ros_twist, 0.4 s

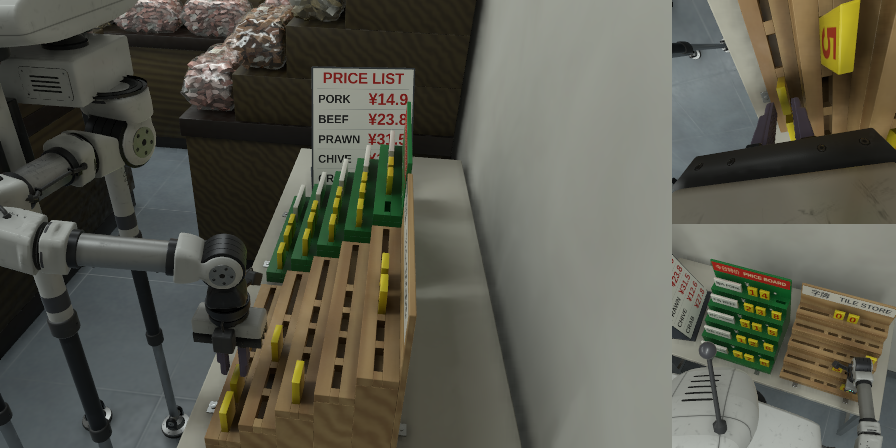R 539 -310 97, 0 -1 -100, 100 1 0, 22. Base. Camera 761 -900 783, -8 84 -54, 99 11 3

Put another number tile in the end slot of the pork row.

twist: {linear: {x: 0.002, y: 0.006, z: -0.023}, angular: {x: 0.00, y: 0.00, z: 0.00}}
gripper: {position: 0.022}
cmd_vel: {linear: {x: 0.000, y: 0.000}, angular: {z: 0.000}}
